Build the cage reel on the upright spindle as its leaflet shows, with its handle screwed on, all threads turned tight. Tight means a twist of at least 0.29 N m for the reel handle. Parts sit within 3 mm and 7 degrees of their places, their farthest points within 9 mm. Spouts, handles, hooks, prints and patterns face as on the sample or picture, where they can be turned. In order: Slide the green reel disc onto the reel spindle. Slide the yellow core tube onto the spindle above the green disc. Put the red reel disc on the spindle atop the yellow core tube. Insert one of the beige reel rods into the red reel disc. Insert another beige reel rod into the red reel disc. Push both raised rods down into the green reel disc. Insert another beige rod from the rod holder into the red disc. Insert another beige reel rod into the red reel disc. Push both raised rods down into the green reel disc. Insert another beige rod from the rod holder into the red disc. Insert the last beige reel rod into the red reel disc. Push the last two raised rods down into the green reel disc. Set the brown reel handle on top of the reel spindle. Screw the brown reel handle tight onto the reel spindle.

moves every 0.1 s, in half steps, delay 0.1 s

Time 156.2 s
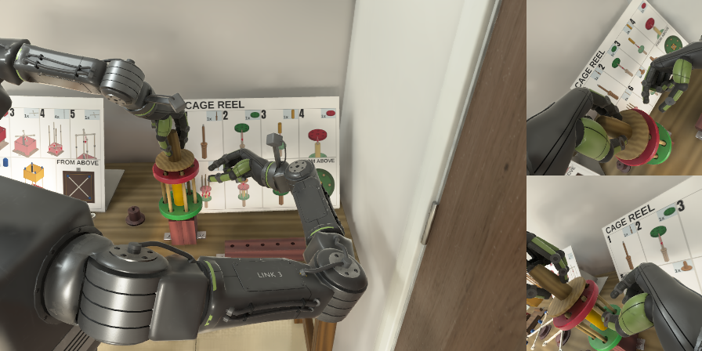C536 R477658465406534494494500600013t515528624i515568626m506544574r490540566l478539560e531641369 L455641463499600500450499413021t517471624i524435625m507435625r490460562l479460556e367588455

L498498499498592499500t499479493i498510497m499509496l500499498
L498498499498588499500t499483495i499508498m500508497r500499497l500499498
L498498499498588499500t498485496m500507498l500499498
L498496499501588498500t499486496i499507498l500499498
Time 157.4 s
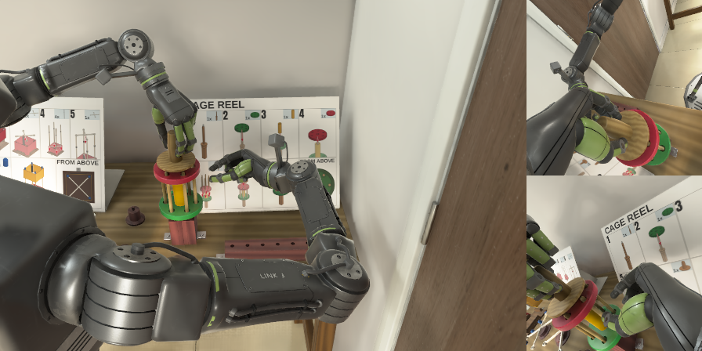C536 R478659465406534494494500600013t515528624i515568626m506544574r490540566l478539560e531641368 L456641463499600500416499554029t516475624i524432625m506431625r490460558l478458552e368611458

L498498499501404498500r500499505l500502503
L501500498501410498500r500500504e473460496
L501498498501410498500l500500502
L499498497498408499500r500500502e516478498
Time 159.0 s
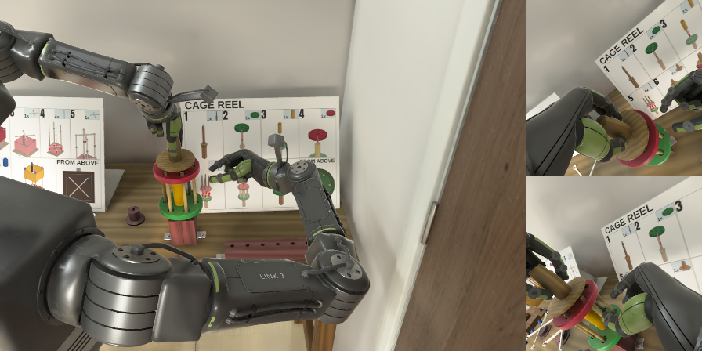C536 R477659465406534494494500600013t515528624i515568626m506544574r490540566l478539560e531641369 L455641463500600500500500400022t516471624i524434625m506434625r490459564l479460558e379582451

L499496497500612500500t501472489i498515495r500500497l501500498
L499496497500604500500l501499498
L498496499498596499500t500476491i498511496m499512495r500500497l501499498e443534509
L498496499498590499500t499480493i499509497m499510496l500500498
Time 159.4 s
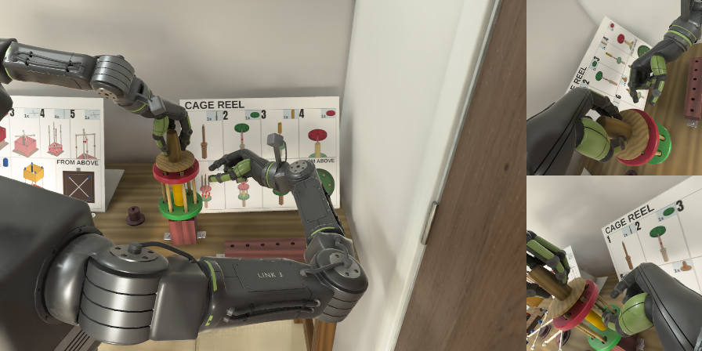C536 R477659465406534494494501600013t515528624i515568626m506544574r490540566l478539560e531641369 L455641463499600500427499432021t516471624i524435625m507435625r490460561l479460555e361589456

L498496499498586499500t499483495i499508498m499509497r500499497l500500498
L498496499498586499500t498485496i499508498m500508497l500500498
L498494499498588499500t498487497i499506499m500507498r500499498l500499498e525578512
L498494499501594498500t498489497i499505499m501506498r500499498e551596510
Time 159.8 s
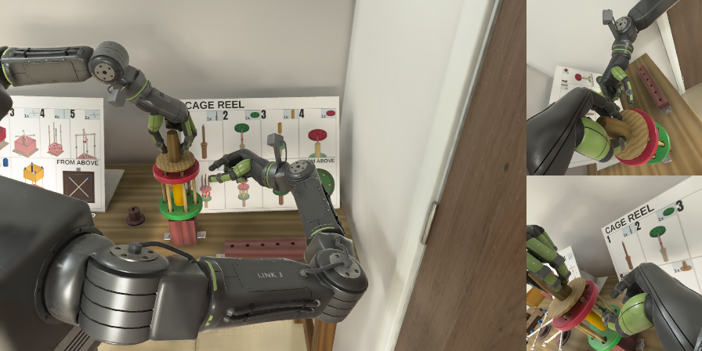C536 R477659465406534494494501600013t515528624i515568626m506544574r490540566l478539560e531641369 L455641463499600500400499492022t516472624i524435625m506434625r490459558l479460553e356598457

L497496501501598498500t499494498i499502499m500503499r500500499
L498496499500604500500t500499500i500501500m500501500r500500501l500501501
L499494497500592500500t500501500i500499500m499499500
L499494497500552500500t500503500i500497500m500496500
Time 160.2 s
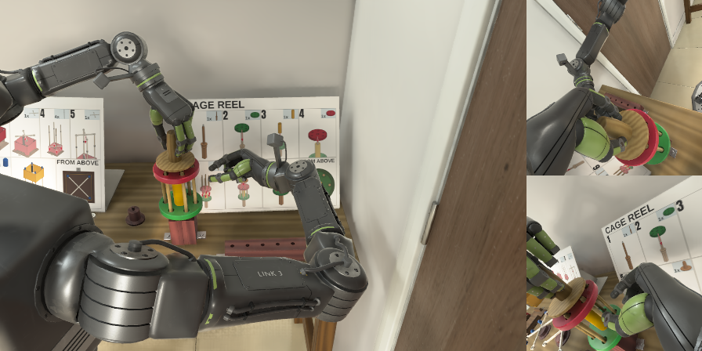C536 R477659465406534494494501600013t515528624i515568626m506544574r490540566l478539560e531641369 L455641464500600500421500561024t516473624i524434625m506434625r490459557l478459552e370611458

L497496498t500506500i500494500m500494500r500501502l500500501
Lt499505500i500494500r500501504l500500502
Lt499503500i500497500r500501504
Lr500500504l501501505
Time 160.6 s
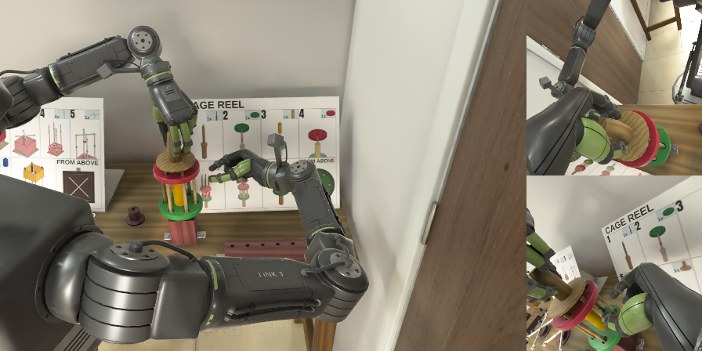C536 R477659465406534494494500600013t515528624i515568626m506544574r490540566l478539560e531641368 L455640463500600499437501577035t516479625i524429625m506428626r490459560l478460554e376611457

L498500499500496500500r500500504
L498500499502462501500t500499500l501501504
L497500501502418501500l500500502
L494498498501400498500r500500501
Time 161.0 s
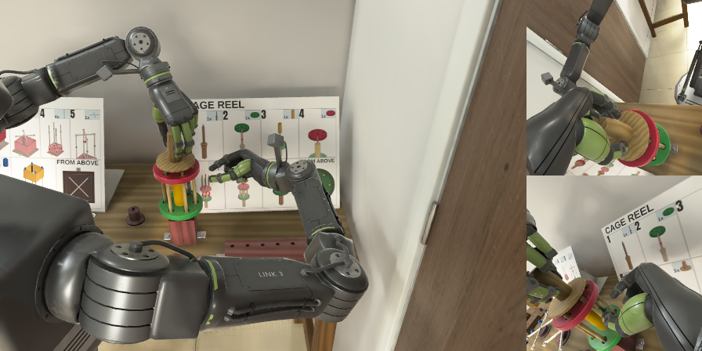C536 R477659465406534494494500600013t515528624i515568626m506544574r490540566l478539560e531641369 L456641463499600500428499569036t515479625i524428625m506428626r490460565l479461558e373611458

L495496497499402497500
L499496497499404497500e450470499
L501498498501406498500
L499498497500408500500e494472498
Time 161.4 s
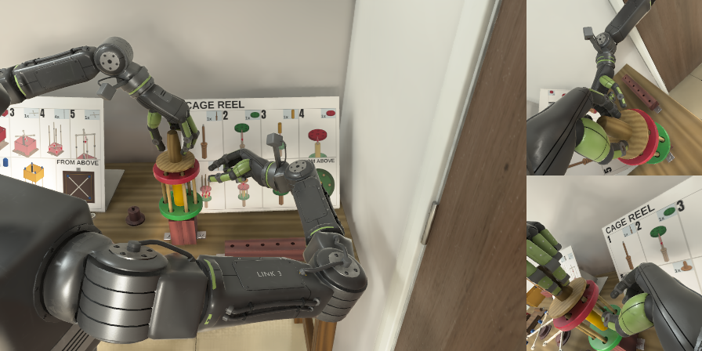C536 R477658465406534494494500600013t515528624i515568626m506544574r490540566l478539560e531641369 L455640463500600500400500502036t515478625i524428625m506428626r490460566l479461559e358608459

L498498499498406499500
L498498499501404498500
L498496499501398498500
L500496500501392498500t500496500i500503500m501504500
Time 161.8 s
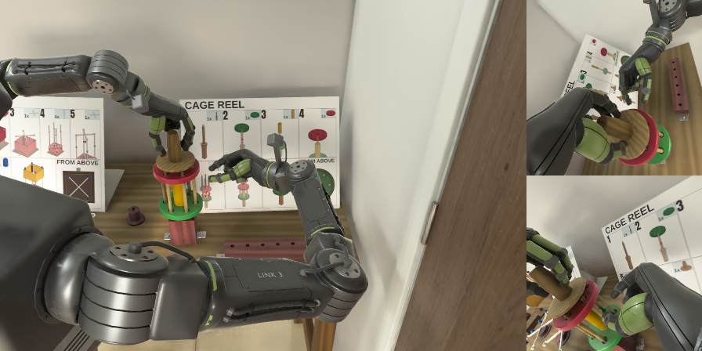C536 R477659465406534494494501600013t515528624i515568626m506544574r490540566l478539560e531641369 L455641463500600500423500437035t515478625i524428625m506428626r490460566l479461560e360602458

L500496500500390500500t500494500i500505500m501506500
L498498499500390500500e596460476
L498500499500388500500t500495500i500505500m500505500e594432462
L497498498500394500500t500496499i500501500m500502499e590428453
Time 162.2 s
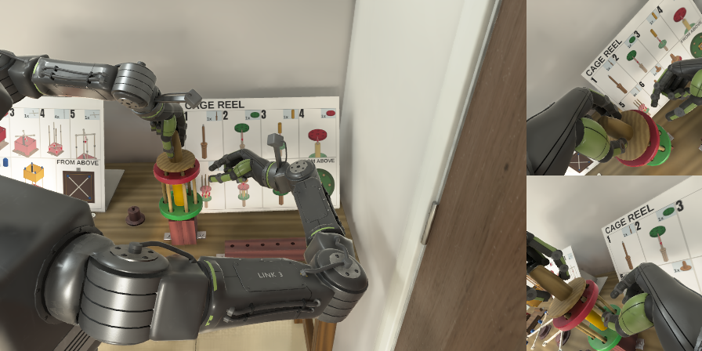C536 R477659465406534494494501600013t515528624i515568626m506544574r490540566l478539560e531641369 L455641463501600500493500400027t515474625i524432625m507433626r490460566l479461560e378596455

L497496498500464500500t502483495i499507498m499508497r500500498l500500498
L497496501499552502500t504472490i498512496m499512494r500500497l501500497e458482508
L493498503499598502500t504475491
L494496498500610500500t502476492i498513496m500512495r500500497l501499497
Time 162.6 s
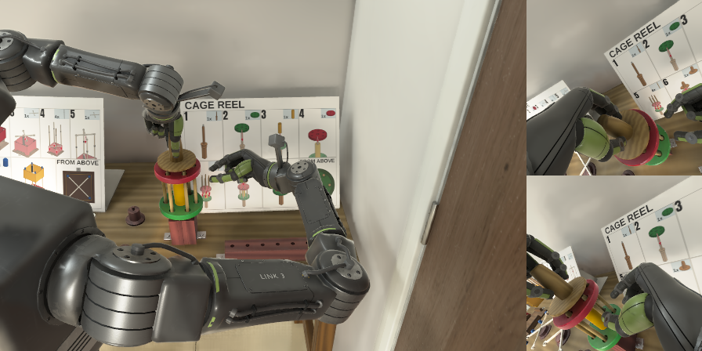C536 R478659465406534494494500600013t515528624i515568626m506544574r490540566l478539560e531641369 L456641463500600500518500402022t515471624i524433625m506435625r491460564l479461558e384586451

L498496496500610500500t501477492r500500497e406520521
L499496497500610500500t500478492m500511496l500500498
L499496497498604499500t500479493i498511497m500510497r499500497l500500498
L499496497498596499500t500480494m500509497l500500498
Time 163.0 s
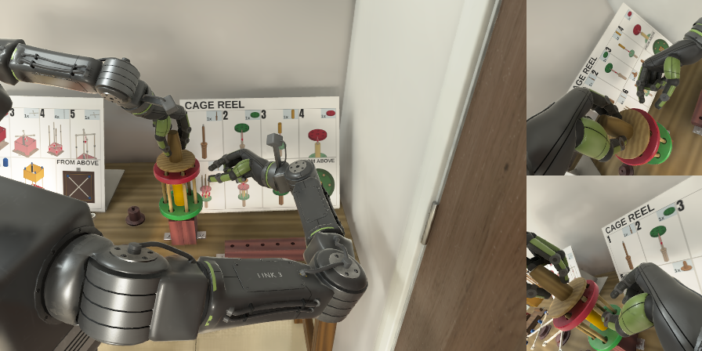C536 R477659465406534494494501600013t515528624i515568626m506544574r490540566l478539560e531641369 L455641463499600500439500421022t516471624i524433625m506435625r491460561l479460555e364589456

L498496499498590499500t500482495i499510498r500499497l500499498e467534506
L498496499500586500500t499483495m500508497r500499498l500499498
L499496497501586498500t499485496i499508498m500507498
L499496497500588500500t499487496i499507498m500506498r500499499l500499499e528564509
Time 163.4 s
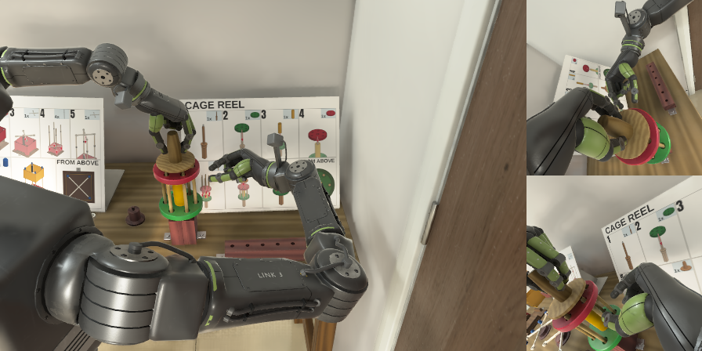C536 R477659465406534494494501600013t515528624i515568626m506544574r490540566l478539560e531641369 L455641463499600500403499477022t516472624i524433625m507435625r490459557l479460552e356597457

L498496499500594500500t499489497i499505498m500505498l500499499e553578507
L497496498500600500500t500494498i500503499m500503499
L497496498500606500500t500499500i500501500m500501500r500501500l500501500
L498494496500568500500t500502500i500498500m500498500
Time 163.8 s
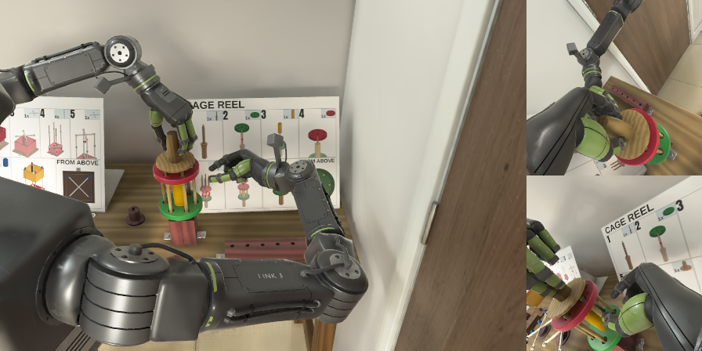C536 R477659465406534494494501600013t515528624i515568626m506544574r490540566l478539560e531642368 L455641464500600500411500546023t515472624i524433625m507435625r490458557l478458551e365611459

L498496496501480498500t500503500i500496500m500496500
L496498499503416499500t500506500i500493500m500493500r500500502l500500502e429492508
L493500500500400500500i500496500m500494500r500499504
L496498499501404498500t500503500r500500505l501501505
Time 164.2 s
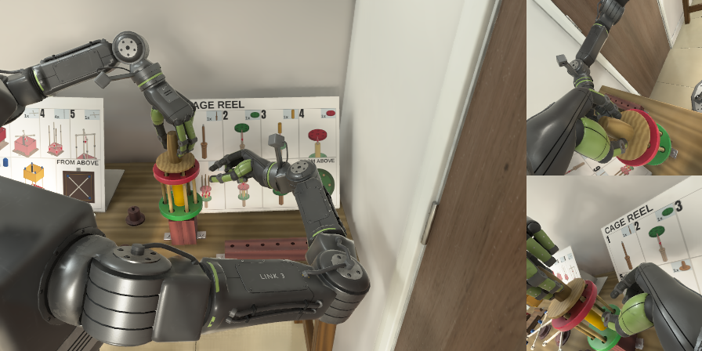C536 R477659465406534494494501600013t515528624i515568626m506544574r490540566l478539560e531641368 L455640463500600500410500544031t515476625i524429625m507431626r490459557l478460552e365611459

L499500497501408498500m500499500l501501503e463464497
L502498497501410498500
L499498497498408499500r500500502l500500502e504474498
L498496499498406499500
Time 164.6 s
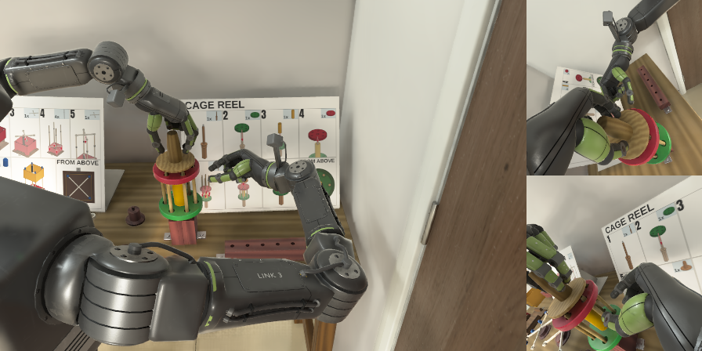C536 R477659465406534494494501600013t515528624i515568626m506544574r490540566l478539560e531641369 L455641463500600501403500476037t515479625i524427625m507427626r491459562l479460556e356603458

L499498502500402500500r500500502
L500498500501396498500r499500502l500500502
L499498497501390498500t500494500i500505500m500506500r500500502
L498498499500388500500r500500502e594472482
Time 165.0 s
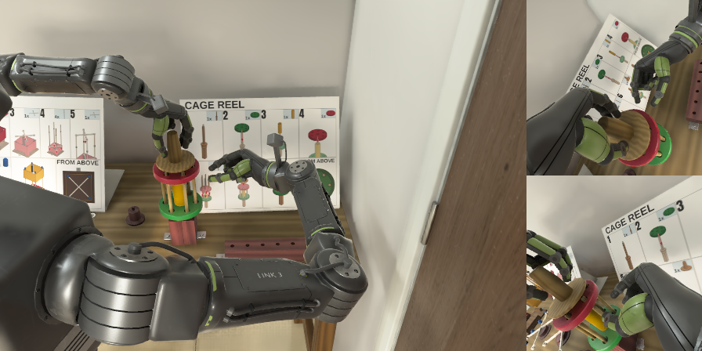C536 R477659465406534494494501600013t515528624i515568626m506544574r490540566l478539560e531641369 L455640463500600500445500417037t515479625i524427625m507427626r490459564l478460558e365598458

L498498499500390500500i500505500m500506500e597444467
L497498498499390502500t499500500i500505500m500504500e596422452
L496496499502424501500t500493498i499503499m500504498e568430454
L497496501502508501500t502479494i498508498m499510496r500500497l501500498
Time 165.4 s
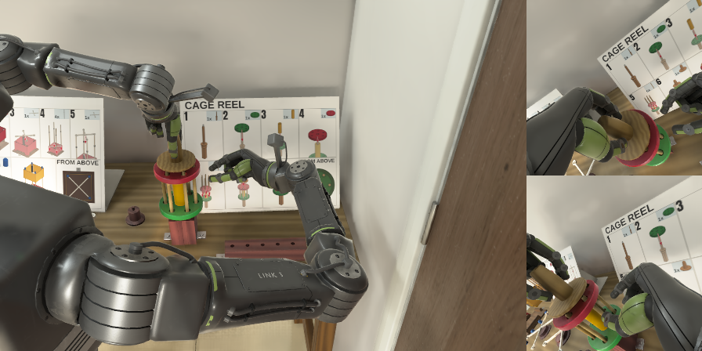C536 R477659465406534494494501600013t515528624i515568626m506544574r490540566l478539560e531641369 L455641463500600499525499403026t515475625i524433625m507434626r490460566l478460559e386586451

L496498499497580501500t504467487i498513495m499514493
L493496500498606499500t503470489l501500497
L496496499500610500500i498515496m500515494r500500497
L499496497500612500500t502473490i498514496m500514494l500500498
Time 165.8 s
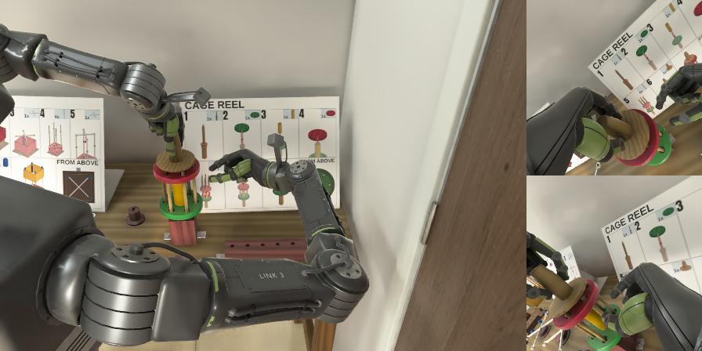C536 R477659465406534494494501600013t515528624i515568626m506544574r490540566l478539560e531641369 L455641463500600500487500401022t516471624i524434625m506435625r490460563l479460557e376583452

L501496496500608500500t501475491i498513496m499513495r500500497l500500498e417534516
L499496497500600500500t500478493i499510497m499511496r500500497l500499498
L498496499498592499500t500482495i499508498m499509497l500499498
L498496499498588499500t500484495i499507498m500508497r500499497l500499498
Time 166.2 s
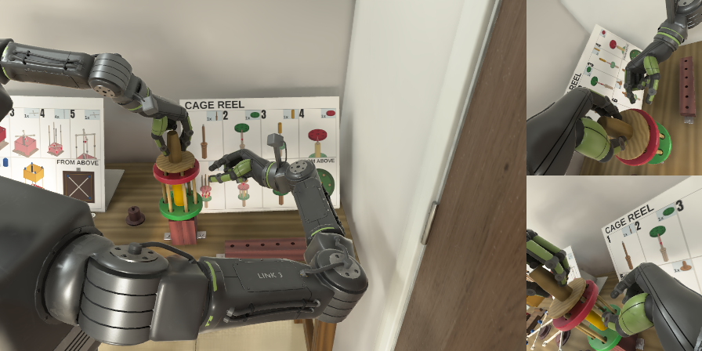C536 R477659465406534494494501600013t515528624i515568626m506544574r490540566l478539560e531641369 L455641463499600500420499440022t516472624i524434625m506435625r491460560l479460554e359590456

L497496498498586499500t499486496m500507497l500499498
L499496497500588500500t499488497i499506499m500506498l500499498e515560510
L499496497501592498500t499487497r499499498e541584511
L498496499500596500500t499489497i499505499m500505498r499499499e564580505
